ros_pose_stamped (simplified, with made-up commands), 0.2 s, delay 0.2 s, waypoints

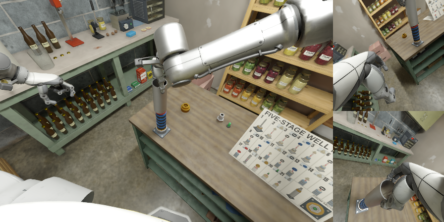R 557 183 340, -1 0 -100, 87 49 -1, 52, tips 12 11 134, 27 80 135, 7 80 135, -11 46 60. L 434 600 252, -4 -6 -100, -86 50 0, 37, tips 13 -14 128, 16 -88 129, 7 -47 80, -11 -43 71. Base. Camera 130 27 707, 62 18 -76, 28 -96 0
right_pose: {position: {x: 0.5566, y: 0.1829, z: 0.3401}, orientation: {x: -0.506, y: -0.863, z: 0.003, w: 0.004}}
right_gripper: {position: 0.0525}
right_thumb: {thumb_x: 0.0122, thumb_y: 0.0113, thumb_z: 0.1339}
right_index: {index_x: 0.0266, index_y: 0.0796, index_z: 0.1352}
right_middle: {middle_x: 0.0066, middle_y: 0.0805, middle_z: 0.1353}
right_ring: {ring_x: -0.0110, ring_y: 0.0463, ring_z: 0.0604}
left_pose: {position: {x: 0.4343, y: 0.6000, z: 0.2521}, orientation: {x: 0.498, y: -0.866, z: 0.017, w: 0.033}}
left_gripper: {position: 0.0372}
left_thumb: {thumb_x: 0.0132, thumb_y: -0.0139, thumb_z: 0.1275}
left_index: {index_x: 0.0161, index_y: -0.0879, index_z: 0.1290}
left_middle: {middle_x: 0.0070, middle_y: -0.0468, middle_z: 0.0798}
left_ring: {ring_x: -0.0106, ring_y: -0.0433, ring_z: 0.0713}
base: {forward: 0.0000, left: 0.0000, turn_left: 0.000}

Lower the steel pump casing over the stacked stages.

right_pose: {position: {x: 0.5561, y: 0.1826, z: 0.3337}, orientation: {x: -0.505, y: -0.863, z: 0.003, w: 0.004}}
right_gripper: {position: 0.0387}
right_thumb: {thumb_x: 0.0152, thumb_y: 0.0487, thumb_z: 0.1261}
right_index: {index_x: 0.0238, index_y: 0.0597, index_z: 0.1302}
right_middle: {middle_x: 0.0066, middle_y: 0.0626, middle_z: 0.1287}
right_ring: {ring_x: -0.0110, ring_y: 0.0457, ring_z: 0.0606}
left_pose: {position: {x: 0.4339, y: 0.6001, z: 0.2522}, orientation: {x: 0.497, y: -0.867, z: 0.017, w: 0.032}}
left_thumb: {thumb_x: 0.0131, thumb_y: -0.0138, thumb_z: 0.1275}
left_middle: {middle_x: 0.0070, middle_y: -0.0469, middle_z: 0.0788}
left_ring: {ring_x: -0.0106, ring_y: -0.0436, ring_z: 0.0705}
